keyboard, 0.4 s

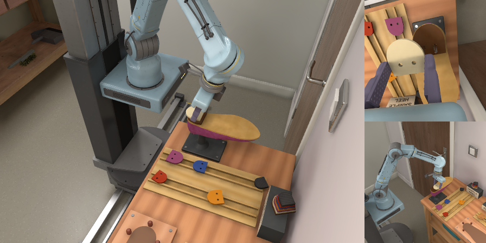R 59 623 685, -25 96 11, 38 -1 93, 51. Base. Camera 1635, 0 71 70, 100 -1 0

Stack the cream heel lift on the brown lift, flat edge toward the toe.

> d7 f6 w28 x10
